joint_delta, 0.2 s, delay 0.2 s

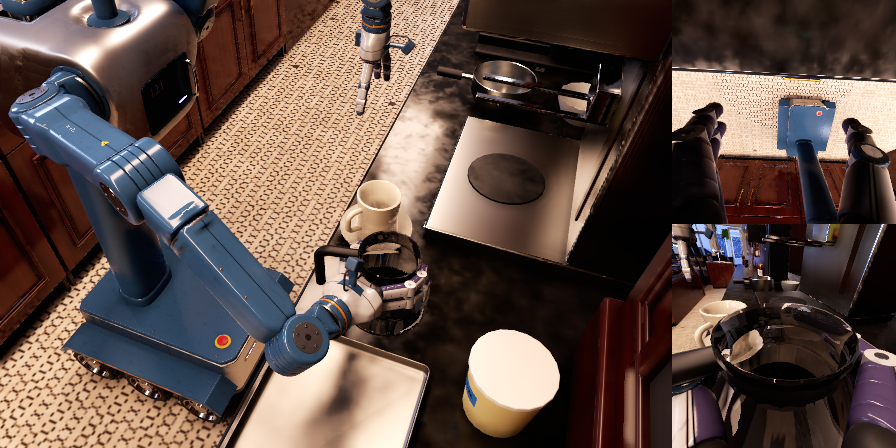R joints 108 22 44 74 -85 -35, 736 -219 106, 31 94 -18, 95 -29 10, 107, tips 0 -69 145, 12 50 146, -12 60 146. L joints 155 0 95 0 -59 90, 546 225 126, 0 0 -100, 0 -100 0, 126, tips 0 75 145, 12 -74 147, -12 -74 147. Torso joints 659. Camera 850 -777 785, -25 65 -72, 93 37 1

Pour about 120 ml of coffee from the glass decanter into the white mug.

R499500499500500500474t500541500i500474497m500469500 L499500499500499500500
